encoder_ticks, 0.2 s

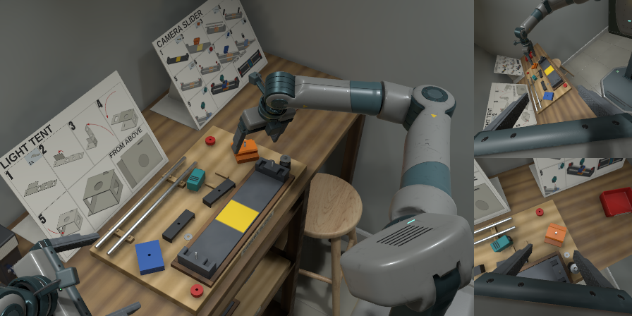R joints 52 85 -49 109 -111 82 63, 540 -619 922, 31 -21 -93, -63 -78 -4, 106. L joints 72 28 -36 110 -74 89 -48, 528 17 1153, -8 -78 -62, -81 41 -41, 128. Torso joints 649. Base. Camera 92 439 1983, 31 -65 -70, -90 -43 0
2645,3013,1486,3285,790,2979,2761,106,2863,2371,1644,3297,1204,3056,1507,128,649,0,0,2048

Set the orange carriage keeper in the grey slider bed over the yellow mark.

2677,2927,1462,3166,741,3036,2799,106,2862,2371,1645,3299,1204,3056,1507,128,650,0,0,2048
